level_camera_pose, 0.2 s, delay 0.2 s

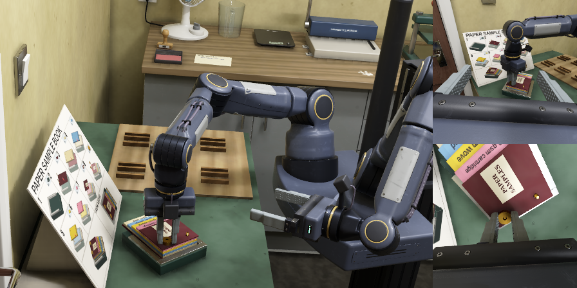R -36 889 1291, 0 100 0, 99 0 16, 20. L 165 695 1148, -88 7 47, 47 9 88, 110. Base. Camera 966, 4 44 89, 100 -9 0
R491722573500600500599500516020 L541674537412507547547509588110 B500500500

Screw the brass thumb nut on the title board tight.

R491722573501600500599499517035
